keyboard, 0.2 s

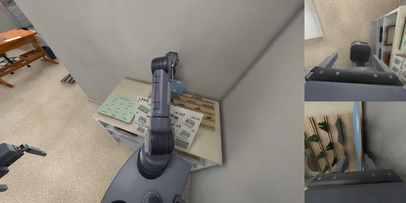R 150 604 721, 2 100 4, 34 -5 94, 54. L -460 436 34, 0 100 0, 53 0 85, 110. Base. Head -58 52. Camera 1589, 0 79 62, 100 0 0

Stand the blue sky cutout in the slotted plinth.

R> f5
